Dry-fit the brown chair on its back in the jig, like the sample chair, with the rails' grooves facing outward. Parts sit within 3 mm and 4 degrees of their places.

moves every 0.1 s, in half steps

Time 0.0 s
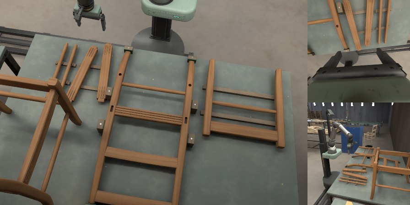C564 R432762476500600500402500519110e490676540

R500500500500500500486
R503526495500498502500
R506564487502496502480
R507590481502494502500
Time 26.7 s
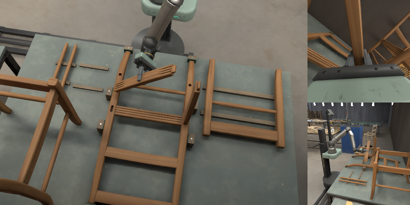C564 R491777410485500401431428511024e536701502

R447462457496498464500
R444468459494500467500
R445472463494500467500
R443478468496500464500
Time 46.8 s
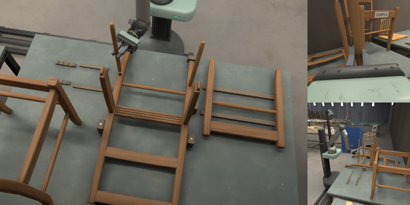C564 R460778446445502417417499555019e494687518

R504532499
R500512500
hold
hold
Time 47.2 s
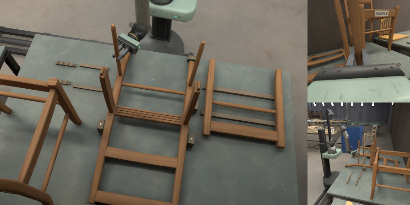C564 R460781445445500416416500555019e492692512

R500512500
R500526498
R500534498
R500530500
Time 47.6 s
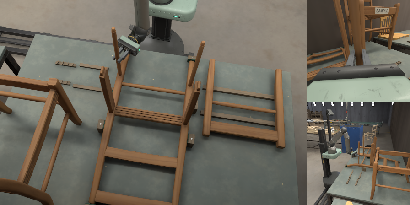C564 R460786445445500416416500555019e490696509

R500518500
hold
hold
R500508500502502500526
hold
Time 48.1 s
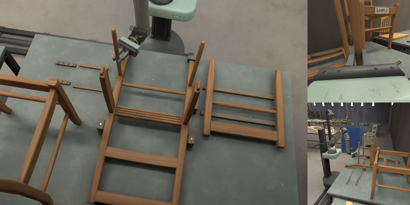C564 R460787445445499417417500555019e490698507

R500506500
hold
R505498505500498500500
R533504525500494500500
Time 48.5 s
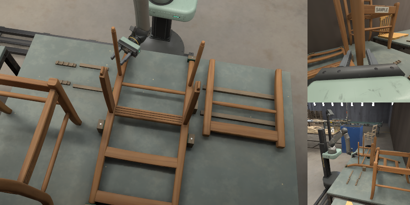C564 R460787446445500417417499555045e490698507

R564512541500488502500
R584530524501476504500
R590546494501468504500
R593550483503464506500
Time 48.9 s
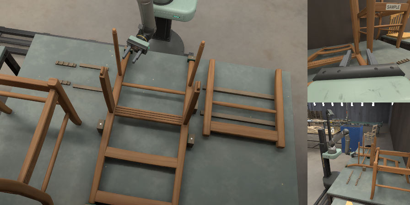C564 R477794450459500409409497541045e493704501

R591546486505462507500
R587542488507462507500
R586538491507462507497
R582532495509464506497
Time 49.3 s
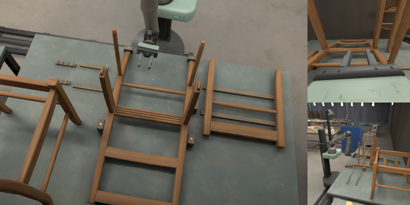C564 R496803447486503401401491513042e499712494

R581530500514464508500
R580526502514466510500
R580522504514466510500
R578518504516466511500
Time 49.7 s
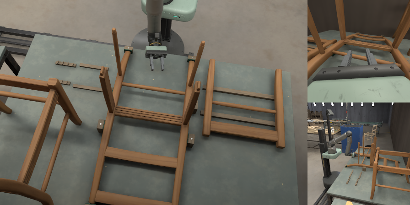C564 R514809447512513402402485486042e507712492

R576514507518468511500
R576510507519468513500
R575508509519470513500
R575504509519470515500
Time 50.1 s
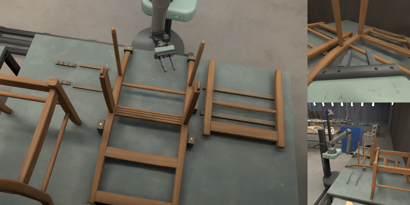C564 R531811449533528410410479461042e514705497

R577502508519470515497
R579500508521472516500
R578498506522474518500
R578494506520474519500
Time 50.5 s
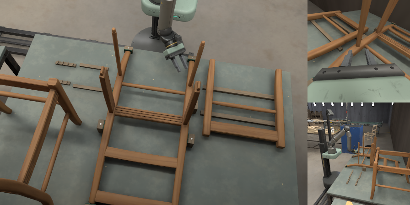C564 R548811451546546424424477440039e522695505

R580494504520474521500
R584494501520476523500
R587492498519478525500
R588492494517478527500
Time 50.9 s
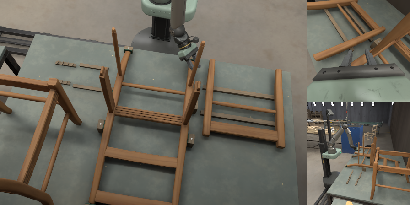C564 R566810451549564441441475423039e529687515

R594492491516480530500
R596494483512484530500
R598496478510486533500
R598502470506488535500
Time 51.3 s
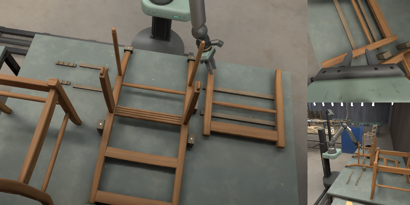C564 R588808447540579454458471414039e538687518

R597508464500492535500
R596514460494496536500
R591518455488498535500
R583526451484498533500
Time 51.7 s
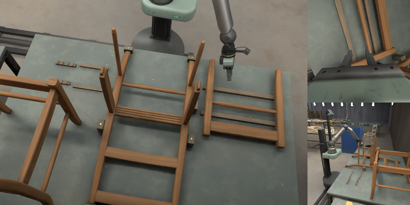C564 R609811438520586453471459413039e559697518

R576532450482500534500e610582511
R568536449477502533500e604594514
R562540450473504529500e597604517
R554542452472504527500e586612517
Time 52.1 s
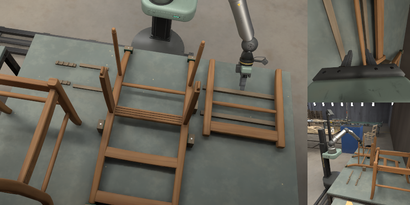C564 R624818427499580440482441422039e581717520

R547540457474502525500e571612512
R528526475482502515500e542574509
Re514528501
R497500496
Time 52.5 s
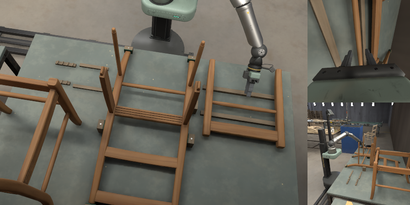C564 R631824422489571430489430430039e591732522

hold
hold
hold
R496524476
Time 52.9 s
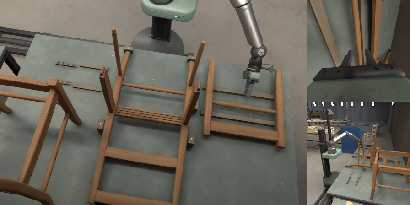C564 R631824421489571430489429430039e591732522

R494548454498498500500
R490558447
R493548452
R493540459
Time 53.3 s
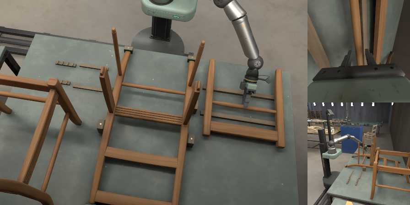C564 R629836410489570430490429430039e589746514

R494532469
R499516484
hold
hold
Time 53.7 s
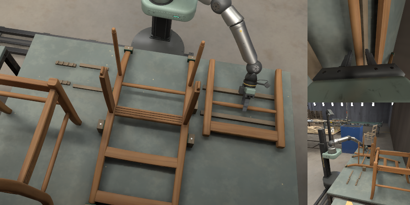C564 R629839407490570430490429430039e587752510

R500500500500500500460
R500500500
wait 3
R500494500
R500488500
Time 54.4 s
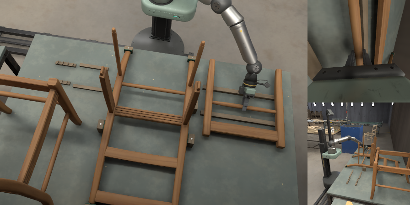C564 R629839407489570430490429430022e587752510

R500476500
R500460500
R502450500
R502446502
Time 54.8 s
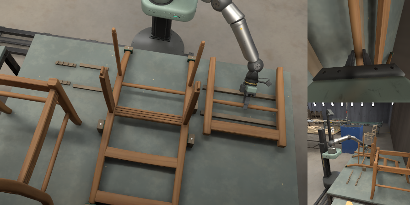C564 R629833407489571431490430430022e586747510

R500462502
hold
hold
hold
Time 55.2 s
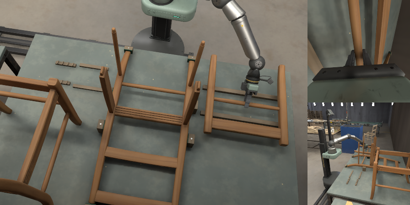C564 R629829407489571430490430430022e586744511

hold
hold
R502494500
R502492500496500501500
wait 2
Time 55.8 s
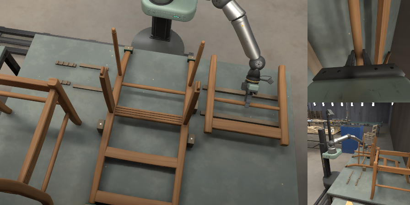C564 R629829407489570430490429430022e586744511

hold
R500488500
R500480502
R500468502
